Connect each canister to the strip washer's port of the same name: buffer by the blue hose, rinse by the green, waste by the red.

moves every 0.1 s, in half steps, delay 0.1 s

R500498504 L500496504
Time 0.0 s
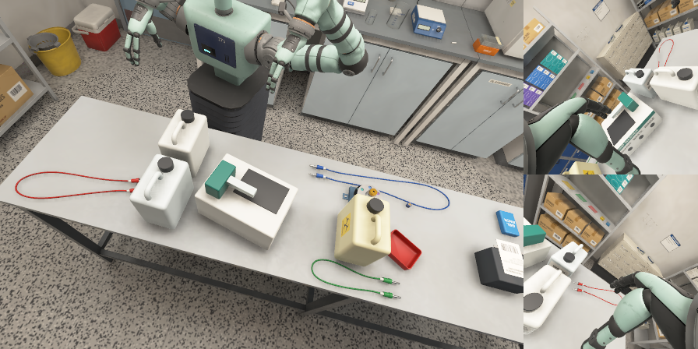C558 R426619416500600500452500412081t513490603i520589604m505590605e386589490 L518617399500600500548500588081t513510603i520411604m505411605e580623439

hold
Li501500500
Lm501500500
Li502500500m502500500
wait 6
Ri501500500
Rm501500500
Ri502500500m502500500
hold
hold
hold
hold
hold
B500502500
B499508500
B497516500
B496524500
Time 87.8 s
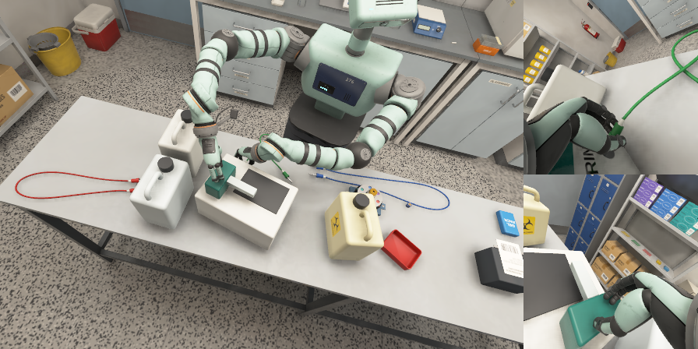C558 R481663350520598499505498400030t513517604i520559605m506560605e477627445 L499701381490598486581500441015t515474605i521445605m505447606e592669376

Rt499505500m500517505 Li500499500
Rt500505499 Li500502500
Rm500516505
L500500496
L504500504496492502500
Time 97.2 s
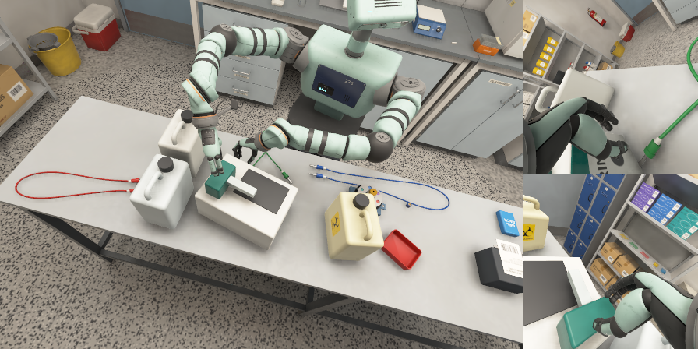C558 R481655351519598498505497400034t513516604i520563605m506563605e477623447 L500695384489597480588500452028t513480605i520441606m505440605e597645368

L521538496502498498500
L510532499
L504528500
L504524502
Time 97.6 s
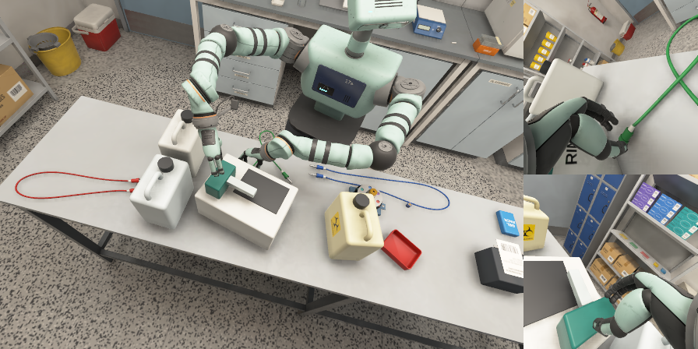C558 R481655351519598498505497400034t513516604i520563605m506563605e477623447 L505705382490598481589500454028t513480605i520441606m505440605e600651366

L504520502
L502512500
L502508500
hold
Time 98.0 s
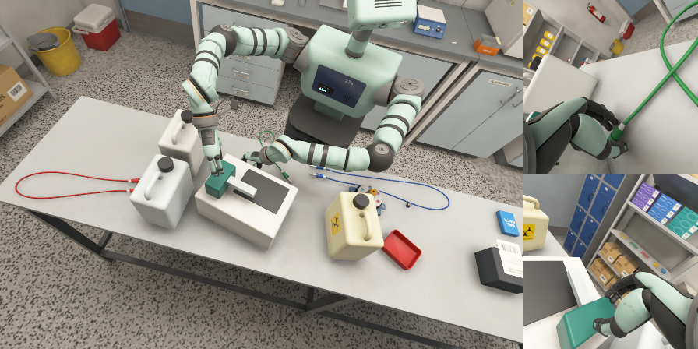C558 R481655351519598498505497400034t513516604i520563605m506563605e477623447 L505710382490598481589500454028t513480605i520441606m505440605e600654367

hold
L504502500t500496500i500503500m500503500
Lt500494500i500506500m500505500
Lt500494500m500505500
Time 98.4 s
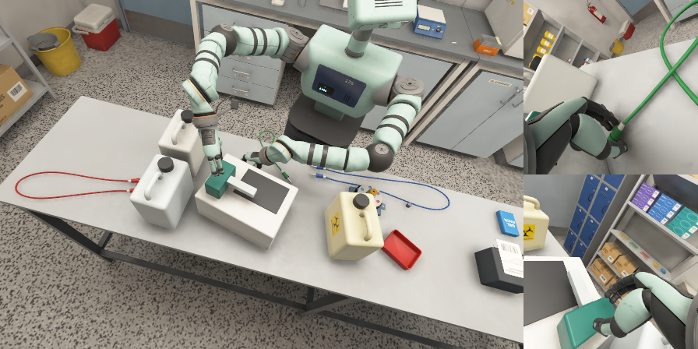C558 R481655351519598498505497400034t513516604i520563605m506563605e477623447 L505710383490598482589500454026t513480605i520441606m505441605e600654367

Lt500494500i500507500m500505500
Lt500494500i500508500m500505500
R504496500 Lt500494499i500508499m500506499
Lt500499500i500509499m500501500
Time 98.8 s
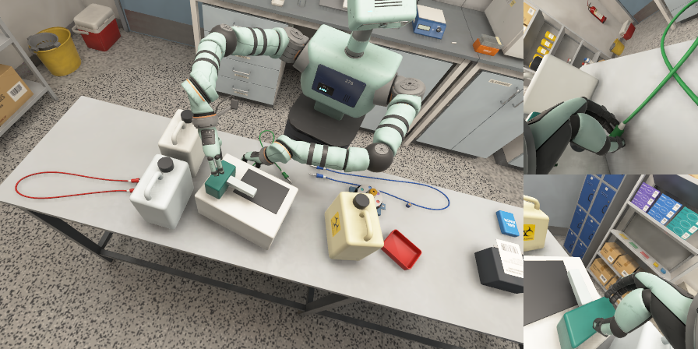C558 R481655351519598498505497400034t513516604i520563605m506563605e477623447 L505710383490598482589501454015t513473605i520445606m505447606e600654367

Lt500498499m500501499
Lt500490497i499506498m500504498
Lt501482494i498508497m500508497
L506502501t502478492i498511496m500510496
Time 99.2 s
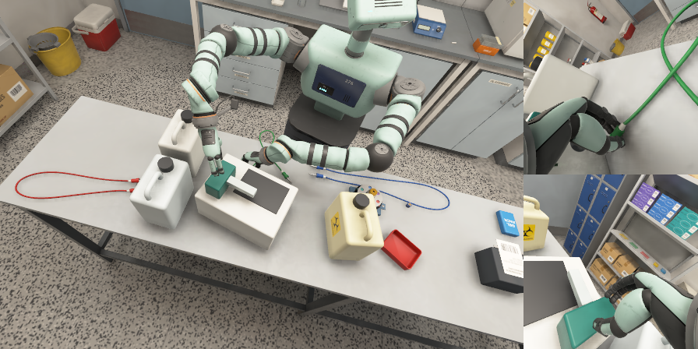C558 R481655351519598498505497400034t513516604i520563605m506563605e477623447 L505710383490598482589501454012t513473605i521449607m505448605e600654367

L508496503
L509486507
L508470515t502483493i498509496m499509496
L508458521t502485495i498508497m499507497
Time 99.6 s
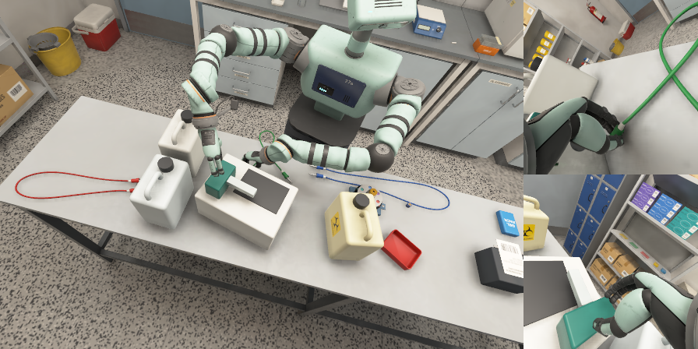C558 R481655350519598498505497400034t513516604i520563605m506563605e477623447 L506709383490598482589500454010t512471605i521450606m506448605e601653366

L501458524496500502500
L493466525494500503500
L490478519494500503500t503485495
L493486511
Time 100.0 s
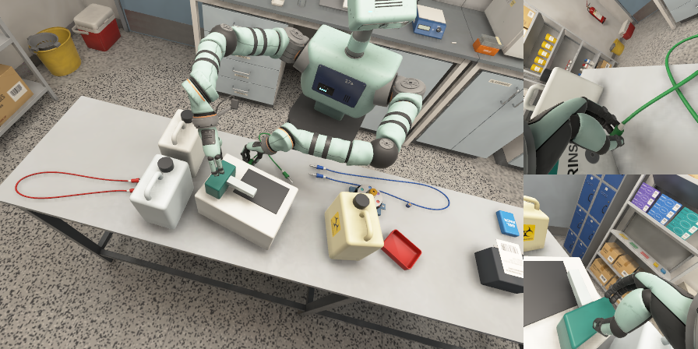C558 R481655351519598498505497400034t513516604i520563605m506563605e477623447 L505701388489597479589500454010t513471605i521449606m506448605e600647366

L497494506498500502500
hold
L504496502
hold
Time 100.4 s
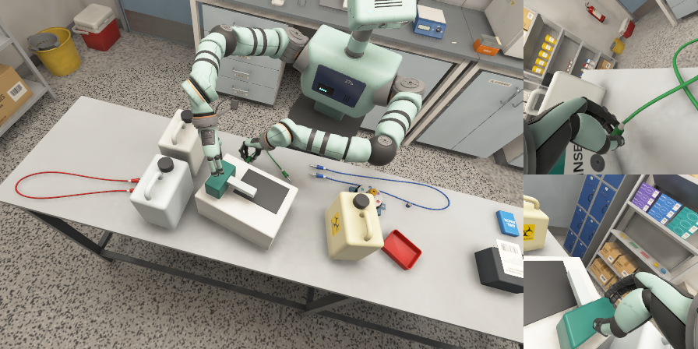C558 R481655351519598498505497400034t513516604i520563605m506563605e477623447 L503700389488597477589500454010t513472605i521449606m506448605e598646367

hold
hold
R502516496504500498500 L499498494498500502500
R503534490506500497500t500505500i500498500m500498500 L495498487494500503500e496496504
R503538492504500498500t500501500 L495496487
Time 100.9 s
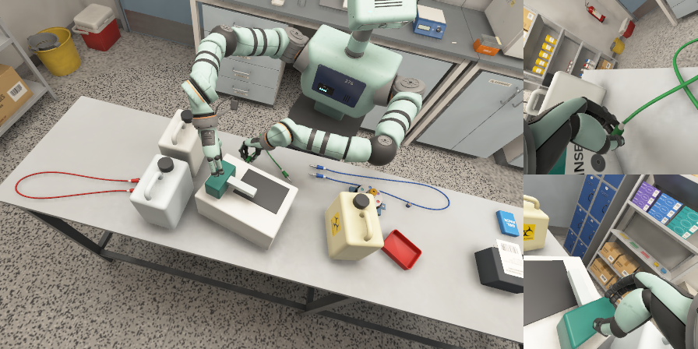C558 R481657350520598499505498400034t513516604i520563605m506563605e477624446 L503700389488596476589500454010t513472605i521449606m506448605e598646367

R504532498t500503500 L499496492
R504520502t501510498i499495499m499495499 L502496498
R504512504t500501500i500499500m500500501
R502512504t500507499i500497500m500496500 L502496500
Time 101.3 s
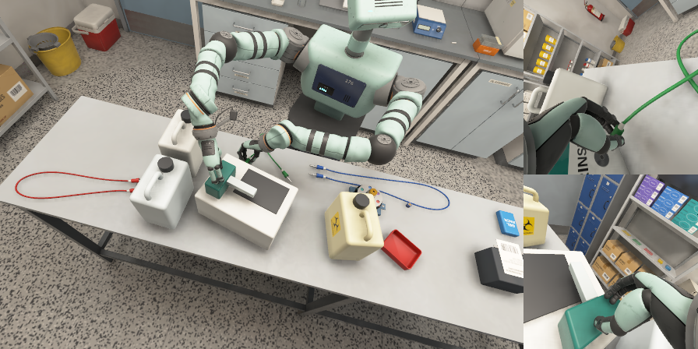C558 R481663349521598500505499400028t513520604i520560605m506561604e477627445 L502700387487596474589500454010t513472605i521449606m506448605e598645368

Rt501511497i500494499m500493499
Rt501515496i499492499m499491499
R502510502t500510497
Rt499487503i501505501m500504503
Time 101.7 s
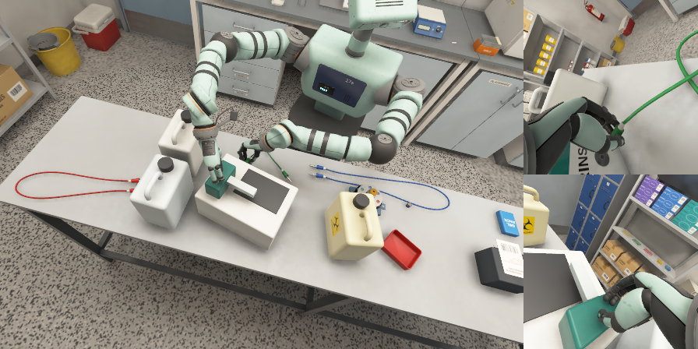C558 R481663349521598500505499400011t514532602i519554604m506556602e477628445 L502700387487596474589500454010t513472605i521449606m506448605e598646368

Ri501508502m500508505
Rt499486503i501510502m500509505
Rt499488502m500509505
Rt499490502i500501500m501510505
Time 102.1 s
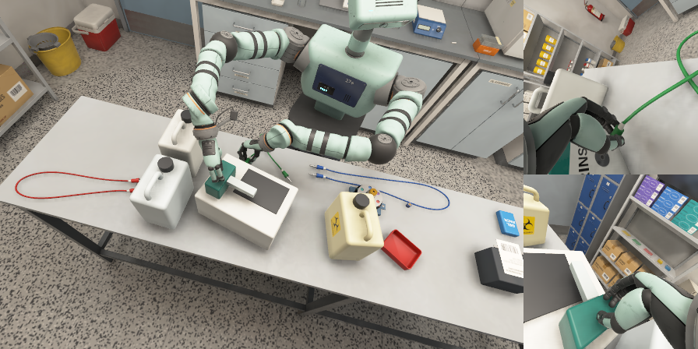C558 R481663349520598500505499400020t514525603i520560606m505555603e477628445 L502699387487596474589500454010t513472605i521449606m506448605e598645368

R502500498500500500500t499491501i500498499m501511504
Rt498492501m501512504
R502502500t499497500m500511503
Rt500502500m500510503
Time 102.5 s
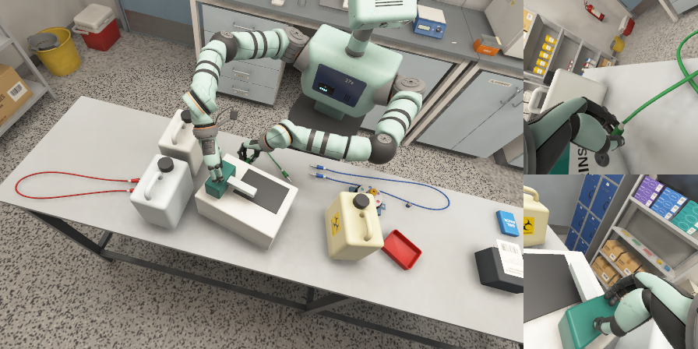C558 R481663349520598499505498400030t513516605i520560605m506558605e477627445 L502700387487596474589500454010t513472605i521449606m506448605e598646368

Rt500504500m500510503
hold
R502508500t500502500
R502498500500500500500
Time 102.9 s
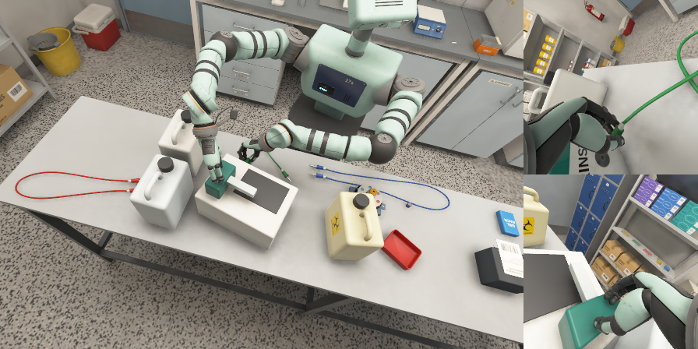C558 R481663349520598499505498400029t512518605i520559605m506560605e477627445 L502699387487596474589500454010t513472605i521449606m506448605e598646368

hold
Rm500505502
R504500500m500503501
Rm499502501
Rm499501500
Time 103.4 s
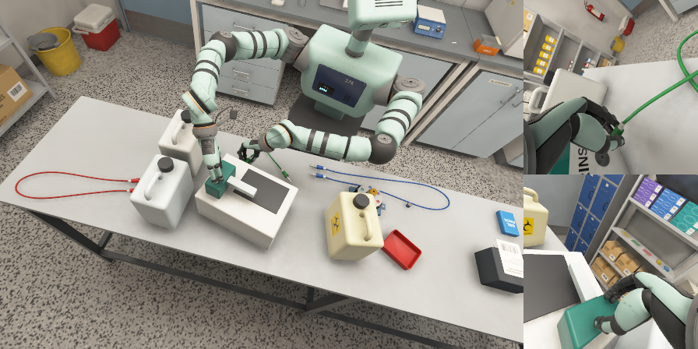C558 R481662349520598499505498400030t512519605i520559605m506564607e477627445 L502700387487596474589500454010t513472605i521449606m506448605e598645368

R504506500m499500500
R504512500m500499500
R504516502m500499500
R502520504m500498501
R502526502m500498501
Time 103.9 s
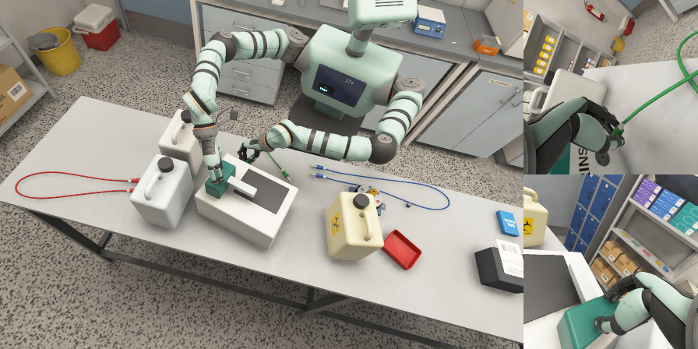C558 R481663349520598498504497400030t512519605i520559605m505563605e476628445 L502699387487596474589500454010t513472605i521449606m506448605e598645368

R502528502m500496501
R502532502
R502534500m500494501
Lt503484495
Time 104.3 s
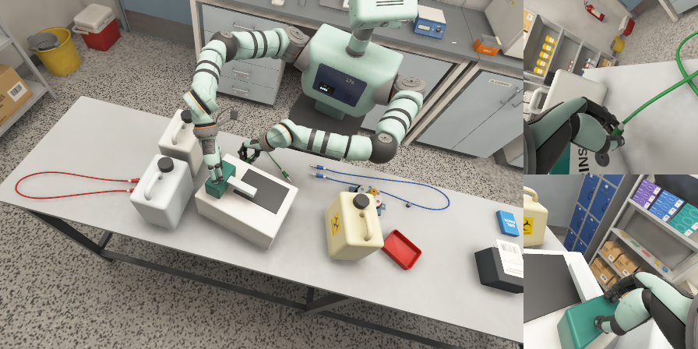C558 R481663349520598497504496400030t513519604i520559605m506564605e476628445 L503699387486596474589500454010t513472605i521449606m506448605e598646368

Rm500493500
Rm499492500
hold
Rm499492500
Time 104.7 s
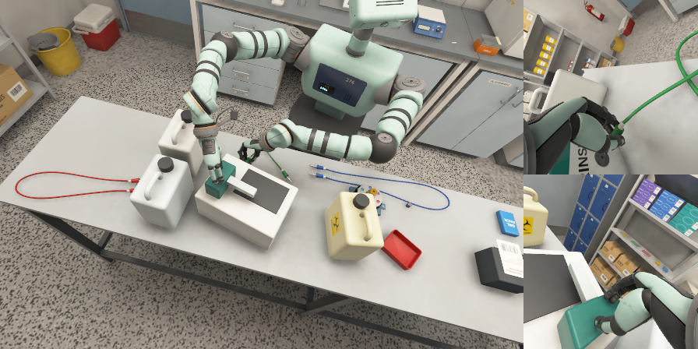C558 R481663349520598498504497400029t512519604i520559605m506562605e477628445 L503699387486596474589500454010t514471605i521449606m505448605e598646368

L496498496500502500500
R500536502 L495498491500504500500
Rm500496501 L493498489500504500500
Rt502499501 L493500489
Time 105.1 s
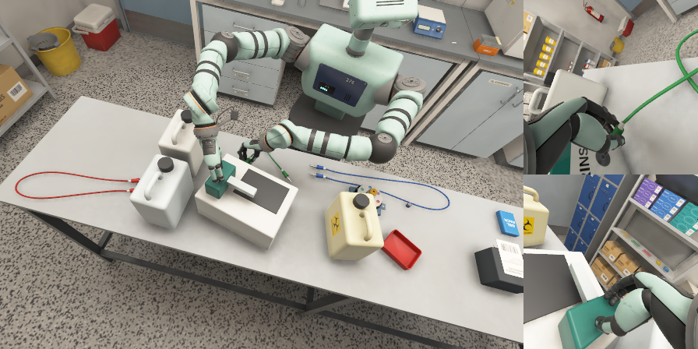C558 R482663349520598498505497400026t512520604i520559605m505558604e477628445 L502699386486596474588500453010t514471605i521449606m505448605e598646368

R500534500t502498501 L495500491
Rm499498502 L495500493
Rm499499502 L497498494
Rm499500502 L497498494
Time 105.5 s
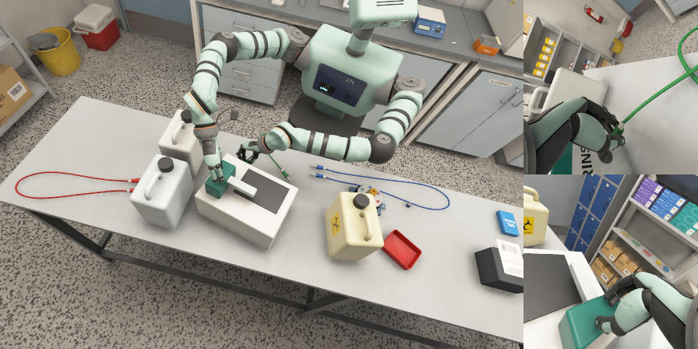C558 R482663349520598498505497400026t512520604i520559605m506557604e477628445 L501699385486596474588500452010t514472605i521449606m505448605e597647368

hold
Rt503498501m500501502 L496500496
L497500494
Rm500502502 L497500494
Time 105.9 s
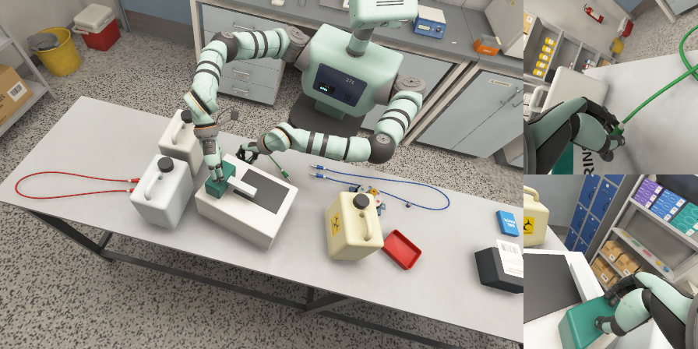C558 R482663349520598498505497400026t512520604i520559605m505557604e477628445 L501699384486596474588500452010t514472605i521449606m505448605e597647368

L499498494
Rm499503503 L499498494
Rt503497501m499503503 L497500494t501484494m499506498
Rm499504503 L497502494
